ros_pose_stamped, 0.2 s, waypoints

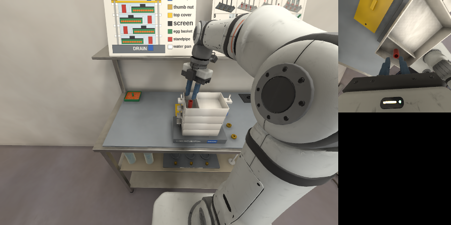R 456 69 259, -10 11 -99, -72 -70 -1, 25. Base. Head 1 43. Camera 5 152 572, 73 2 -68, 2 -100 0
pose: {position: {x: 0.4563, y: 0.0686, z: 0.2593}, orientation: {x: -0.919, y: 0.387, z: 0.070, w: 0.033}}
gripper: {position: 0.0248}
base: {forward: 0.0000, left: 0.0000, turn_left: 0.000}
head: {pan: 0.025, tilt: 0.752}

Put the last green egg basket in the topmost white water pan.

pose: {position: {x: 0.4821, y: 0.0921, z: 0.2748}, orientation: {x: -0.931, y: 0.365, z: 0.026, w: 0.013}}
gripper: {position: 0.0288}
